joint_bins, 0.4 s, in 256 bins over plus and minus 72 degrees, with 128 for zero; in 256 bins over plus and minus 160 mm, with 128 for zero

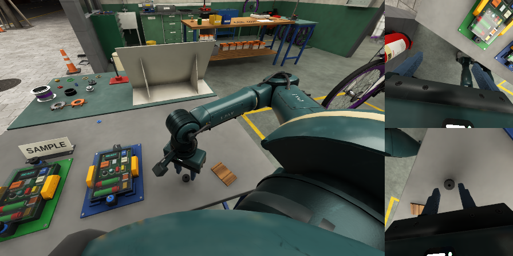R joints 75 54 -90 137 -104 89 -34, 294 -172 52, -1 0 -100, 89 46 -1, 42. L joints -24 119 26 97 116 -85 19, 421 416 237, 0 0 -100, 0 -100 0, 110. Torso joints 398. Base. Head -37 44. Camera 95 -49 480, 58 -43 -69, -60 -80 0

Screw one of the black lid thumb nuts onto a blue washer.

127 129 128 128 127 127 127 96 128 128 128 128 128 128 128 255 128 128 128 128 128 128
